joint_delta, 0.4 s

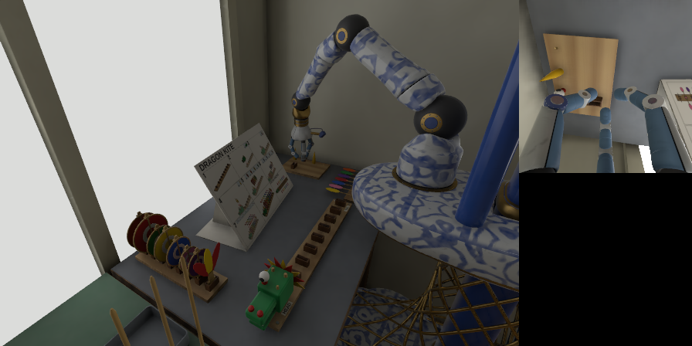R joints 10 49 -8 93 1 36 -87, 547 -160 95, 0 -10 -99, 32 94 -10, 30, tips 0 -23 147, 20 12 146, -20 11 146. Torso joints 571. Base. Camera -22 799 592, 58 -67 -46, -77 -63 -4

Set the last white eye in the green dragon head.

R594588540336447559300501t500499500i500500500m500501500
